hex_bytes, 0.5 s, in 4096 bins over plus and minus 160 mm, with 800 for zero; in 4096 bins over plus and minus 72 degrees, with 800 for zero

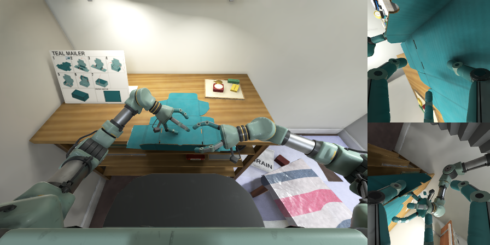R 61 454 282, -95 32 -1, -32 -95 -2, 101, tips 0 -60 147, 50 29 147, -50 29 147. L -6 518 410, 74 66 -13, -67 72 -20, 94, tips 0 50 146, 50 -29 147, -50 -29 147. Base. Head 0 50. Camera 569, 0 77 64, 100 0 0

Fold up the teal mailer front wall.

60B78F8A78DD7FC87851F80080E7F98008008008008008007FF8037FC80080080030680086E7E6800800800800800800800800800800800
